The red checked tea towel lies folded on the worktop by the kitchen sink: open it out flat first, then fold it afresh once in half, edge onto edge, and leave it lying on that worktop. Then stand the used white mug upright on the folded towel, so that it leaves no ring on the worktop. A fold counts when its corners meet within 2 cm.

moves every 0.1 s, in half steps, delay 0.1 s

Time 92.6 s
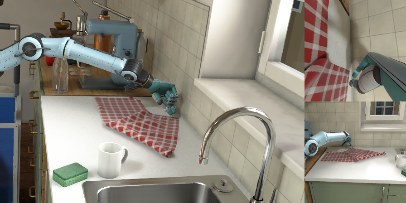C520 R540666690555575462563494578010t518536648i518576650m508551584r488547575l475547567e381612699

R487484495528536512500m500500503l500500502
R488486493530538511500m500500503r500500502l501499503
R488486493530538511500m499500503r500500501l500500502
R488486491530540511500l500500502
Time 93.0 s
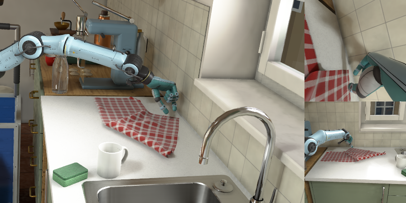C520 R538664689542584465578487561016t518532648i518580650m508551588r488548579l474546570e381611699

R488488491529540513500m500501501
R486488491529540513500
R488488491528538512500l501500500
R488488491528538512500
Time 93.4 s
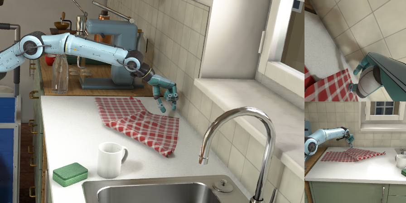C520 R536662688530591471589485543017t518532648i518580650m508552588r488548579l474547571e381611700

R490492492529538513500
R492494493529540513500
R494494494529540513500
R496498494528538510500
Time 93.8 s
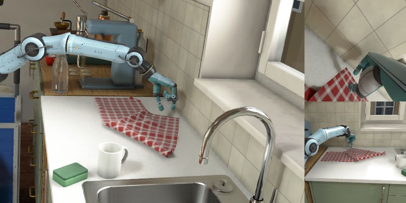C520 R534661687516597482598487517017t518532648i518580650m508552588r488548579l475547571e384614699

R496498492528538506500
R498502495528538499500
R498504493529540496500
R499504496528540493500
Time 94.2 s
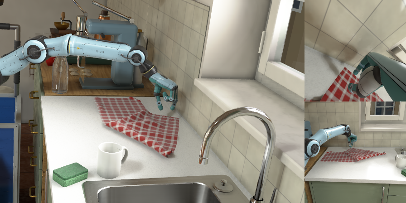C520 R534661687512599495599487493017t518532648i518580650m508552588r488548579l475547571e385615699

R501506496528540493500
R503508497527540491500
R505510498527540491500
R507510498527542491500
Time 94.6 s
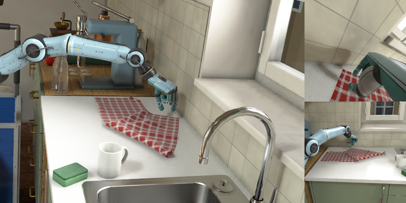C520 R535662687516598506595486472017t518532648i518580650m508552588r488548579l475547571e384614699

R506512500527542491500
R508516501527540491500
R506514500527540491500
R508512501527540491500
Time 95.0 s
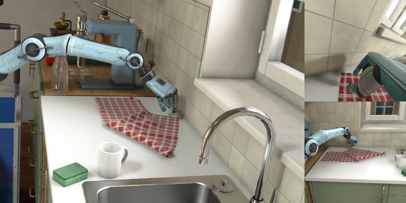C520 R537664687525595518584488446017t518532648i518580650m508552588r488548579l475547571e384613700

R508512501529540491500
R508512501527540491500
R506512500524536492500
R504510499519530494500
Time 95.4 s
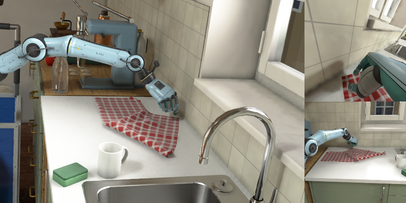C520 R539666688533591525571493430017t518532648i518580650m508552588r488548579l475547571e384614701

R501506498512520496500
hold
R498500499
hold
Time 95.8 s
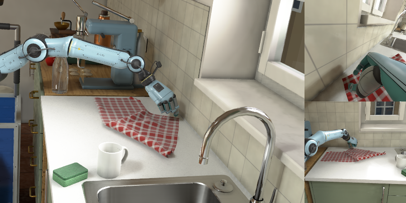C520 R540666688538588527562497422017t518532648i518580650m508552588r488548579l475547571e384614702

hold
hold
hold
R505518504
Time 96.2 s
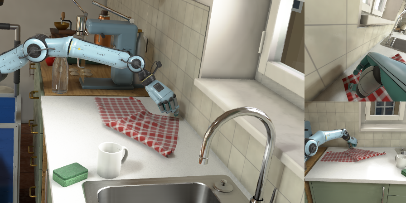C520 R540666688538588527562497422017t518532648i518580650m508552588r488548579l475547571e385614702

R512534509
R514542509
R508538507
hold
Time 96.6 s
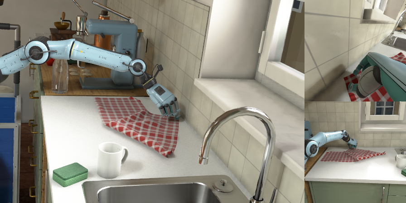C520 R542672689538588527562497422017t518532648i518580650m508552588r488548579l475547571e387617703

hold
hold
R498506499t500501500i500497499
Rt499504500i500494500
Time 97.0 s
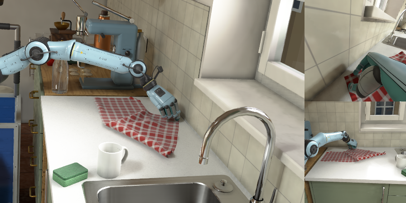C520 R542672689538588527562497422016t518532648i518580650m508552588r488548579l475547571e387617703

hold
Rt499504500i500495500
Rt500505500i501494500
Ri501494500
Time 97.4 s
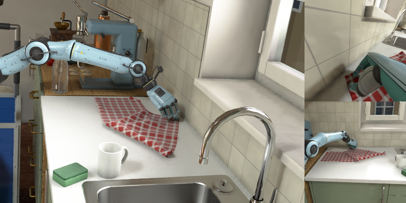C520 R542672689538588527562497422009t519536648i518572650m508552589r488548579l475547571e387617703

Rt499505500i501494500
Rt499505500i501494500
Rt499506500i501494500
Rt499506500i501494500
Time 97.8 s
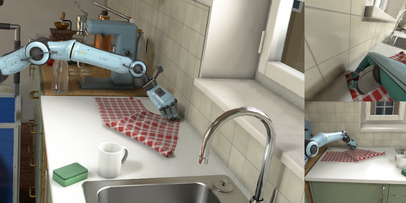C520 R543672689538588527562497422000t519541649i520565650m508552589r488548579l475547571e387617703

Rt498507500i500494499
Rt498507499i500494498
Rt498508499
Rt498508499
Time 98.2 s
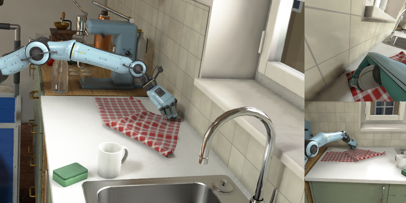C520 R543672689538588527562497422000t519545649i520560649m508552589r488548579l475547571e387617703

Rt498508499
Rt499506498i500498500
Rt499510496i501493498m500500498r500500498l500500499
Rt500513495i502488496m500500496r500500496l500500497
